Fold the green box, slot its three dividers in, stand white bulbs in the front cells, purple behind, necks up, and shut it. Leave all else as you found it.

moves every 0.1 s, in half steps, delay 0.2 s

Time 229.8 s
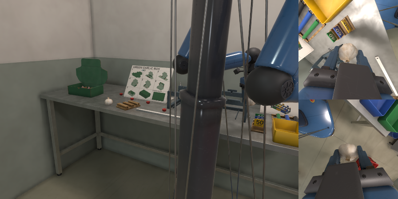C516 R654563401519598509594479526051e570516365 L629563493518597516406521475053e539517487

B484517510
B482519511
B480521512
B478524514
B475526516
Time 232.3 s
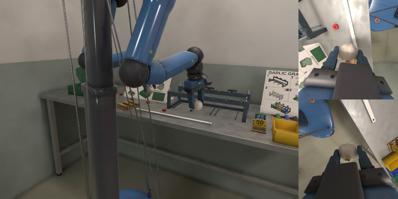C516 R552563472515598515580479556051e485516410 L497563550512597521420521445053e415517514

B475525515
B478523514
B481521512
B483518511
B485516509
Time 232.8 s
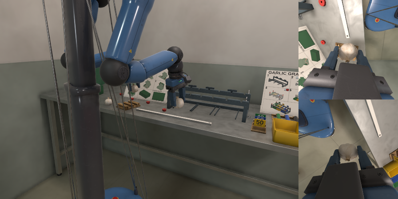C516 R533563480515598515577479560051e470516414 L474563555510597522423522440053e394517515

B488513508
B490511506
B493508504
B495505503
hold
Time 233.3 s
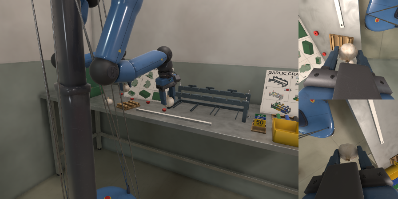C516 R524563484514598516575479562051e462516416 L463563557510597522425522438053e384517515

B500502501
B500506502
B500511505
B499516507
B499521508
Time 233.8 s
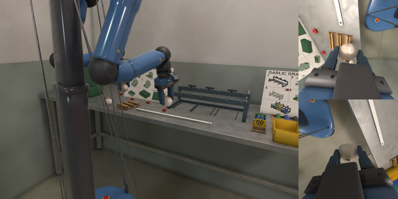C516 R522563487514598516574479563051e461516418 L460563559509597522425521437053e381517516

B498525510
B498529512
B498532514
B498536516
B498539517
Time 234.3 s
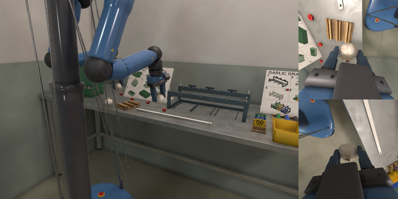C516 R511563500513598517572479566051e453516429 L446563570508597522428521434053e369517524

B498543518
B498545519
B497548521
B497550522
B496552522
